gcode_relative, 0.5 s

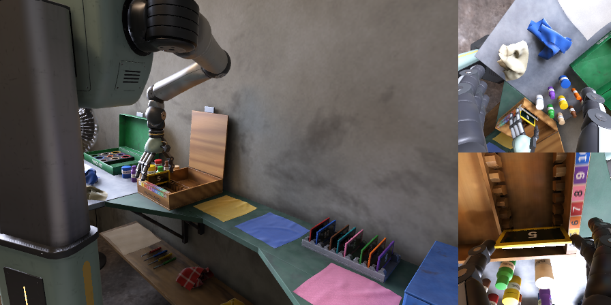R 435 58 86, 0 1 -100, -90 44 0, 103, tips 0 -64 145, 23 78 145, 0 57 147, -23 79 145. L 368 373 303, -1 0 -100, 97 25 -1, 126, tips 0 76 145, 23 -74 147, 0 -74 147, -23 -74 147. Base. Camera -543 -585 454, 92 32 -24, 33 -94 2

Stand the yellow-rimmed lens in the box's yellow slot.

T1 G91 G1 X0.3 Y0.5 Z-6.8 A0.0 B0.0 C0.0 S88.1
